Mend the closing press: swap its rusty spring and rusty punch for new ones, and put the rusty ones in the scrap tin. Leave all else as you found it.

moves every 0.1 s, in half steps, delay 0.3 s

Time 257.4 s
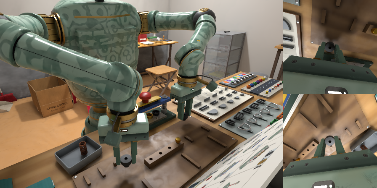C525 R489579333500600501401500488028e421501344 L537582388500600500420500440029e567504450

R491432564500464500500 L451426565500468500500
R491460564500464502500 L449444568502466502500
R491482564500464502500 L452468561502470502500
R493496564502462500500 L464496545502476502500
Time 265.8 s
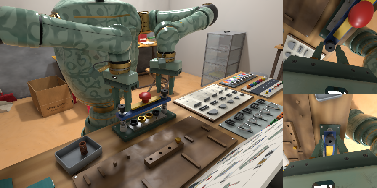C525 R484570377500600500411500545039e422498345 L522571408500600500404500529039e571499458

R498498502502386500500 L498498500500386500500e489468495
R500498500502386500500 L498498500498386500500
R500498500500386500500 L500498500498386500500
R500498502500394500461 L500498502500394500461
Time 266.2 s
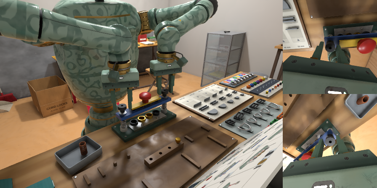C525 R484570377500600500403500474039e422495345 L522571408500600500409500459039e570493457

R498498502500434500500 L498498502500434500500
R500500500500484500500 L498500500500484500500
R500500500500542500500 L498500500500542500500
R500500500500588500500 L498500500500588500500
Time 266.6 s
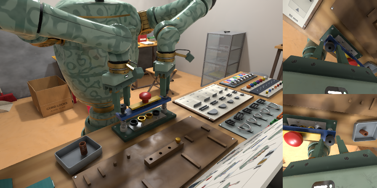C525 R484570377500600500458500409027e423491347 L522571408500600500474500404029e566485456

R500500500498610500500 L498500500500610500500
R500500502498612500500 L498500502500616500500
R500500502498612500500 L500500502500616500500
R500500502498614500500 L500500502500614500500
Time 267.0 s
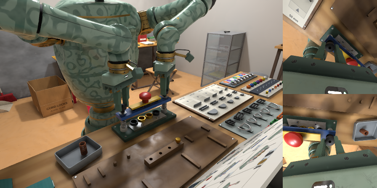C525 R484570377500600500428500431027e422493346 L522571408500600500441500419028e568489457

R500500502498614500500 L500500502502612500500e510542503
R500500502498612502500 L500500502502612500500
R500500502498612502500 L500500502500612500500
R502500502498612502500 L500500502500612498500
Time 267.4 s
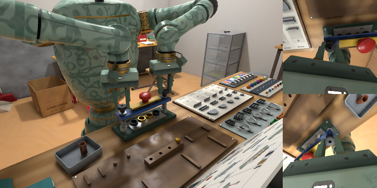C525 R483570377501600500400501496027e421496345 L522571408500600500402500480028e570495458

R502500502498612502500 L500500502500612498500
R502500502498612502500 L502500502500612500500
R502500502500612500500 L502500502500612498500
R502500502500614500500 L502500502500612498500
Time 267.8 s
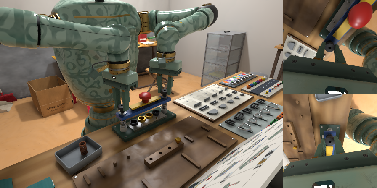C525 R483570377500600500436500577027e421502344 L522571408500600500424500565028e572505459

R502500502500614500500e500518500 L502500502500612498500e500540502
R502500500500612500500 L502500502500614498500
R502500500498612502500 L502500502500614500500
R502500500498612502500 L502500502500612500500
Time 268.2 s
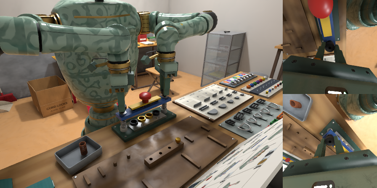C525 R483570377500600500502500600027e420506344 L521571408500600500486500599028e573510459

R502500500500612500500 L502502502500612498500
R502500500498614500500 L502502500500612498500
R502500500498614502500 L502502500500612498500e494538501
R502500500500612502500 L502502500500612500500
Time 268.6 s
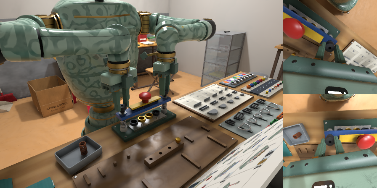C525 R483570377500600500574500567027e420510344 L522571408499600500563500578028e573518460

R502500500498612502500 L502502500500612500500
R502500500498612502500 L502502500500612498500
R502500500500612502500 L502502500500612498500e490542499
R502498500500606502500 L500502500500606500500
